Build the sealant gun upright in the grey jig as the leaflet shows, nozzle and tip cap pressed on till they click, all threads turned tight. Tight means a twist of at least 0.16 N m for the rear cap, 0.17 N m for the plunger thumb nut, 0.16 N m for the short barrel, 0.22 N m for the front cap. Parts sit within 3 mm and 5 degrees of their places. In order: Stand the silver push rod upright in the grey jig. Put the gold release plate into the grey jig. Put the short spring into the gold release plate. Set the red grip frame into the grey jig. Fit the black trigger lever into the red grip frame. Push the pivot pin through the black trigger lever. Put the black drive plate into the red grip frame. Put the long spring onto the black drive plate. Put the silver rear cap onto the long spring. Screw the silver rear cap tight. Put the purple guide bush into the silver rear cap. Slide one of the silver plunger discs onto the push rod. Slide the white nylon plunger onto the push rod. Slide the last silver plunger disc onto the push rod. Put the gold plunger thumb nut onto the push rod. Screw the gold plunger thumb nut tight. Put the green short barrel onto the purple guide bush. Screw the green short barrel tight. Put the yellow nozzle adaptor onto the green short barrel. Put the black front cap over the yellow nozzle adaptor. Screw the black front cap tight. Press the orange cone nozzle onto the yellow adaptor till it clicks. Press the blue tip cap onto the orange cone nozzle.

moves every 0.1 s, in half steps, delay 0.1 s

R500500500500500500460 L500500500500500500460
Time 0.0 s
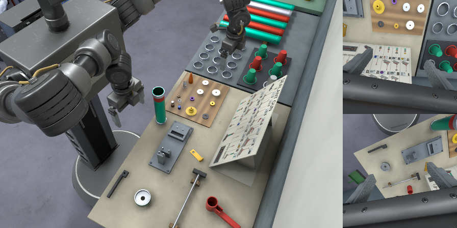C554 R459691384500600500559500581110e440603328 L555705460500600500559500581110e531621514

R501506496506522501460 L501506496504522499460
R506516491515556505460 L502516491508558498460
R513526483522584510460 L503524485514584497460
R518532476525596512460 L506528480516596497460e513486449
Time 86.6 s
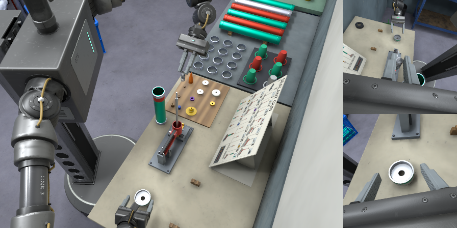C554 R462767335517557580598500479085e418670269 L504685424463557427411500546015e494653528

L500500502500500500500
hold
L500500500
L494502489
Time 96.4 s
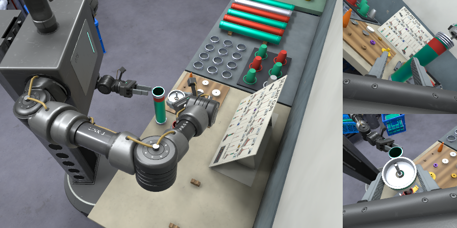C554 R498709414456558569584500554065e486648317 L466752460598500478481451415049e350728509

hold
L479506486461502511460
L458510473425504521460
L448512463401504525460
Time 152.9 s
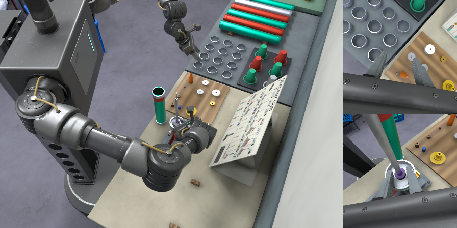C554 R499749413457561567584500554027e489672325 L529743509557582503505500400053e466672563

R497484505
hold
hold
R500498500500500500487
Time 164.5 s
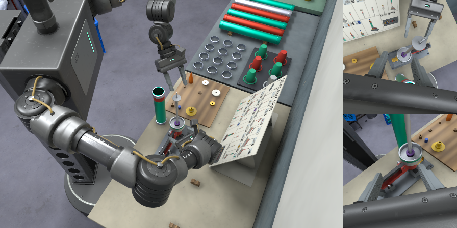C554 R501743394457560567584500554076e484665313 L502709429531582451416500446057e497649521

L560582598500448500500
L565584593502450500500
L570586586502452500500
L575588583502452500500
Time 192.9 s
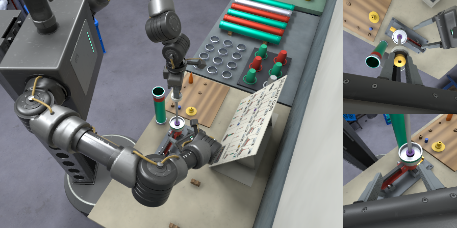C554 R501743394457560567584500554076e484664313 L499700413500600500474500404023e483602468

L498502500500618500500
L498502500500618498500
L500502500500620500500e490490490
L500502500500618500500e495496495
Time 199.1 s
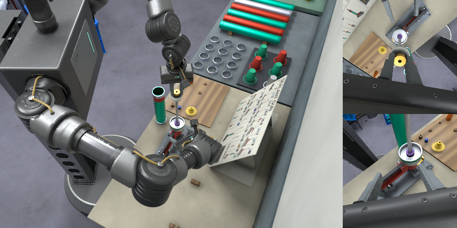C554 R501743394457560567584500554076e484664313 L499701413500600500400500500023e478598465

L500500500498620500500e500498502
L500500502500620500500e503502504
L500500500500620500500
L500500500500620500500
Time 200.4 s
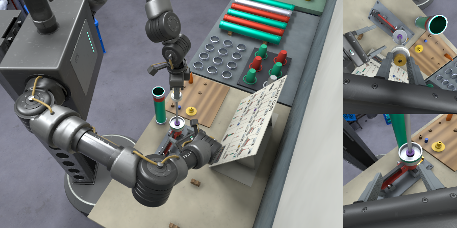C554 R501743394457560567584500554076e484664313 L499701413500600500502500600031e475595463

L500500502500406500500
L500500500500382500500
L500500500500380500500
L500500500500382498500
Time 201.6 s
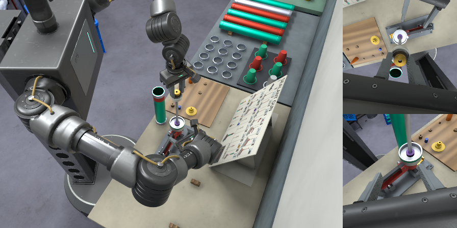C554 R501743394457560567584500554076e484664314 L499701413500600500424500435031e486607470

L500500500500380500500
L498500500500382500500
L498500500500380500500
L500500500500382500500e504508501
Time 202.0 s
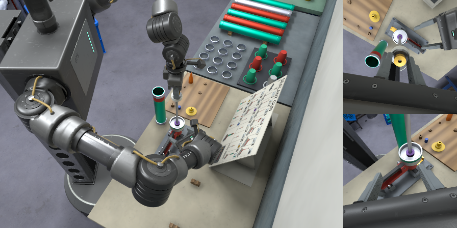C554 R501743394457560567584500554076e484664314 L499701413500600500496500400031e489611472

L500500500500380500500e498498498
L498500500500382500500e500500498
L498498500500382500500e498496498
L500498502500380500500
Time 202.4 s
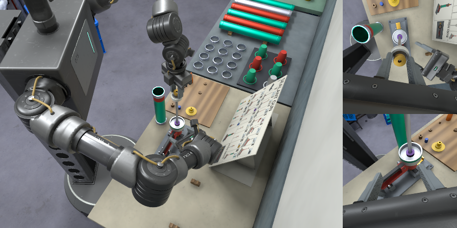C554 R501743394457560567584500554076e484664313 L499701413500600500572500430031e490613472

L500500502500388500478e498496498
L500500500500426500500
L498500500500470500500
L498500498
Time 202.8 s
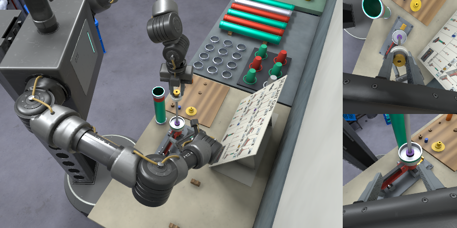C554 R501743394457560567584500554076e484664314 L499701413500600500599500487024e490612472

hold
hold
L500500500500508500500
L500500500500546500500e491486498
L500500500500590500500
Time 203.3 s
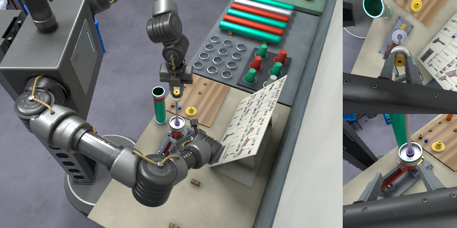C554 R501743394457560567584500554076e484664314 L499701413500600500598500482023e489611471

L500500500500614500500
L500500500500620500500e484474493
L500500502500618500500
L500500502500618500500
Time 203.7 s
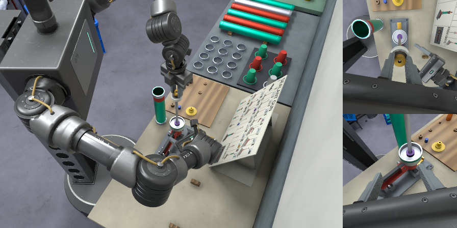C554 R501743394457560567584500554076e484664313 L499701413500600500566500425023e487608471

L500500500500620500500
L500500500500620500500e479476488
L498500500500620500500
L498500500500620498500
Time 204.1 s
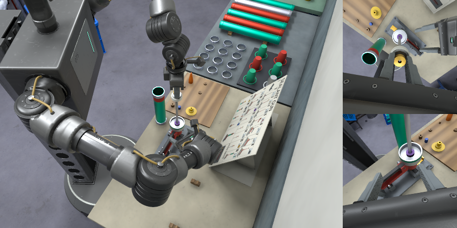C554 R501743394457560567584500554076e484664314 L499701413500600499478499402023e483602468

L498500500500620498500
L500500502500618500500e477478484
L502500502502620500500
L500500500502618498500e490490490
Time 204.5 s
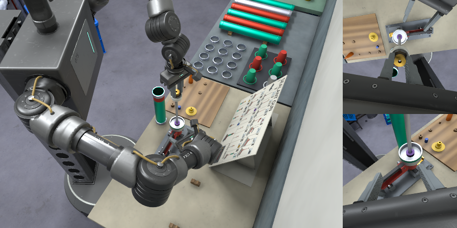C554 R501743394457560567584500554076e484665313 L499701413500600499413499450023e478598466

L500500500500620498500
L500500500500620500500e502500502
L500500502500620500500
L500500500500620500500e502504502
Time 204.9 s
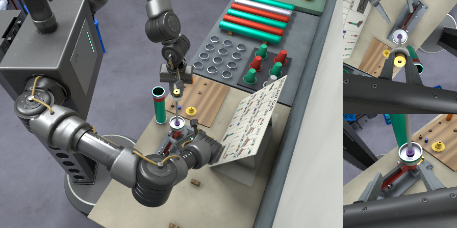C554 R501743394457560567584500554076e484664314 L499701413500600500402500521023e478597465

L500500500500620500500
L500500500500618500500e502502502
L500500500500620500500
L500500500500612500510
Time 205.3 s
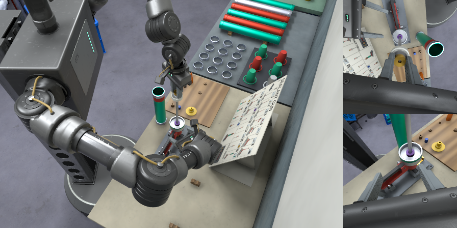C554 R501743394457560567584500554076e484664313 L499701413500600500450500587023e478597465

L500500500500572500509
L500500500500530500500
hold
hold
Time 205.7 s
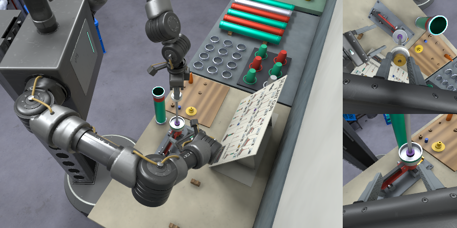C554 R501743394457560567584500554076e484664314 L499701413500600500501500600032e476596464

hold
hold
L498500500500454500500
L498500500500408500500
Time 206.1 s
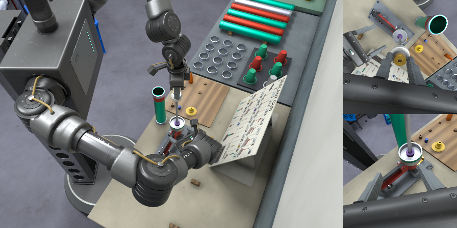C554 R501743394457560567584500554076e484664314 L499701413500600500501500600032e476595464

L500500500500382500500
L500500500500380500500
L500500500500380500500
L498500500500380500500
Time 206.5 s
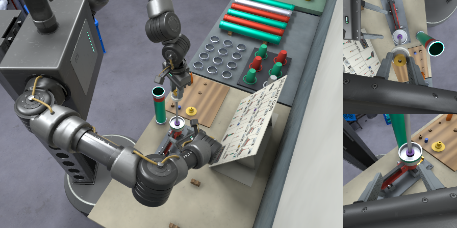C554 R501743394457560567584500554076e484664314 L499701413500600500428500569032e481600467

L500500500500382500500e516518509
L500500500500382500500
L500500500500382500500
L500500500500380500500
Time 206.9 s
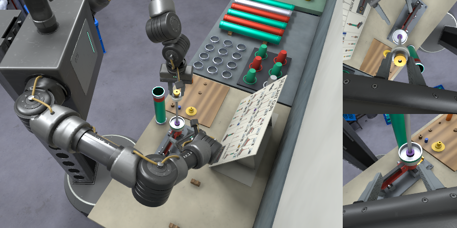C554 R501743394457560567584500554076e484664314 L499701413500600500400500493032e485605470

L500500500500380500500
L500500500500380500500
L500500500500382500500e511518504
L500500500500380500500
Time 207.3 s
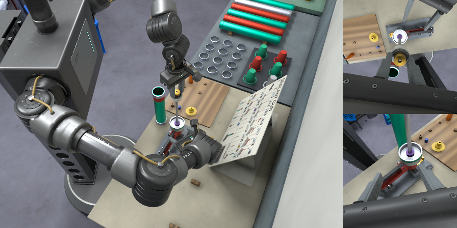C554 R501743394457560567584500554076e484664314 L499701413500600500431500428032e488609471

L498500500502382500500
L498500500500380500500
L500500500500380500500e502506500
L500500502500382500500
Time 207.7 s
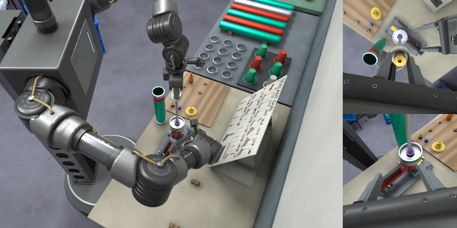C554 R501743394457560567584500554076e484664313 L499701413500600500518500402032e490613472

L498500500500382500500e497496496
L498500500500380500500e500498498
L500498500500382500500e500498498
L500500500500388500478e498498498
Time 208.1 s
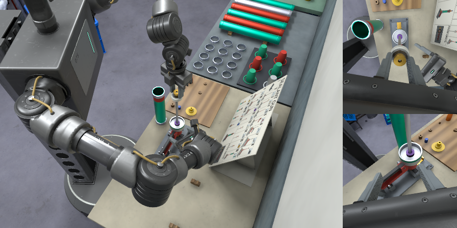C554 R501742394457560567584500554076e484664313 L499701413500600500579500438032e490613472

L500500502500426500500
hold
hold
L500500500500508500500
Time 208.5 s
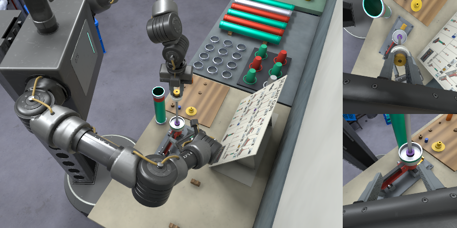C554 R501743394457560567584500554076e484665313 L499701413500600500599500487024e490613472

L500500500500546500500
L498500500500588500500e489478494
L498500500500614500500
L500500500500618500500
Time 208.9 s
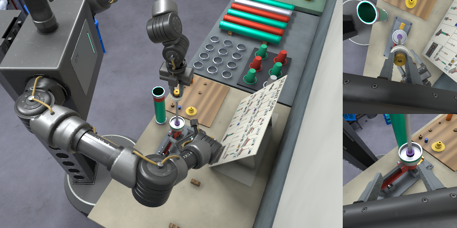C554 R501743394457560567584500554076e484664313 L499701413500600500591500458024e489611471

L500500500502620500500
L500500500502620500500e480474490
L500500500500620500500
L500500500500620500500
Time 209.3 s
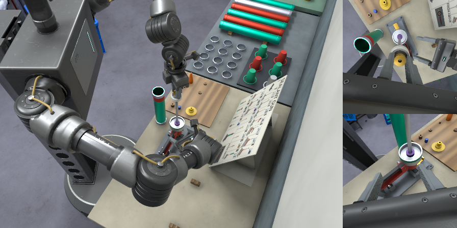C554 R501743394457560567584500554076e484664314 L499701413500600500530500405024e486606470

L500500500500620500500
L500500500500618500500e479474486
L500500500500620500500
L500500500500620500500
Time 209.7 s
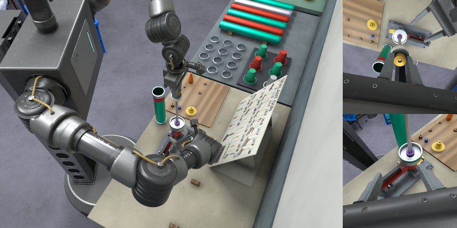C554 R501743394457560567584500554076e484664314 L499701413500600500441500419024e481600467

L500500500500620500500
L500500500500620500500
L500500500500618500500e488490492
L500500500500620500500e498500500
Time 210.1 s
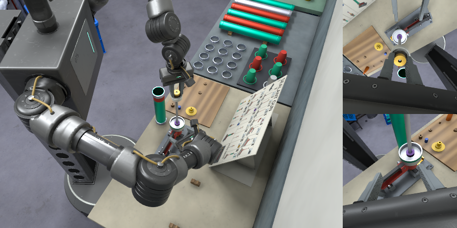C554 R501743394457560567584500554076e484664314 L499701413500600500402500480024e479598465

L500500500500618500500
L500500502500620500500e500500502
L500500502500620500500e502500502
L500500500500620500500e507504503
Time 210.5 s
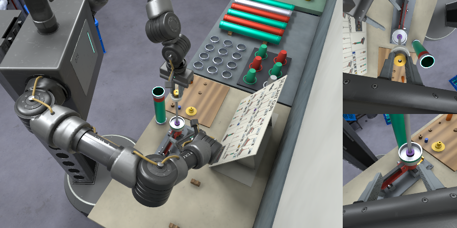C554 R501743394457560567584500554076e484664313 L499701413500600500419500559024e478597465

L500500500500620500500
L500500500500612500510
L500500500500574500508
hold
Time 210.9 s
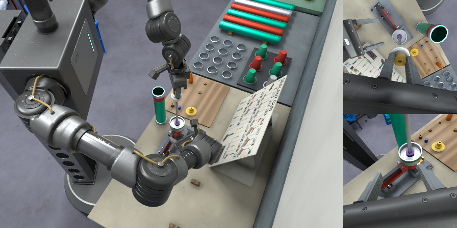C554 R501743394457560567584500554076e484664314 L499701413500600500488500599026e477596464

hold
hold
hold
hold
